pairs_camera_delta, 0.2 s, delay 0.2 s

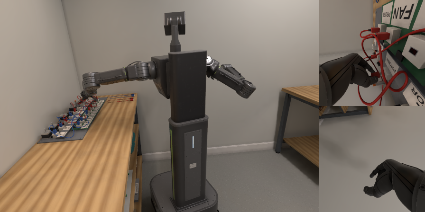R 485 -231 1619, 37 38 85, -84 -26 48, 17, tips 13 19 104, 13 60 105, 5 36 62, -8 34 55, -18 33 50. L -633 -48 1536, -74 62 27, 8 47 -88, 3, tips 12 -30 104, 13 -52 105, 6 -38 53, -9 -36 47, -18 -35 43. Base. Camera 526, -6 -93 -36

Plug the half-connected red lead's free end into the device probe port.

R: position x=+0 y=+0 z=+0 grip=-1 thumb thumb_x=+0 thumb_y=+0 thumb_z=+0 index index_x=+0 index_y=+0 index_z=+0 middle middle_x=+0 middle_y=+0 middle_z=+0 ring ring_x=+0 ring_y=+0 ring_z=+0 little little_x=+1 little_y=+0 little_z=-1 | L: position x=+0 y=+3 z=+2 rotation rx=-5.2 ry=+3.5 rz=-2.5 grip=-2 thumb thumb_x=+1 thumb_y=-10 thumb_z=-3 index index_x=+2 index_y=+10 index_z=-3 ring ring_x=+0 ring_y=+0 ring_z=+0 little little_x=+1 little_y=+1 little_z=+1 | base forward=+0 left=+0 turn_left=+0.0
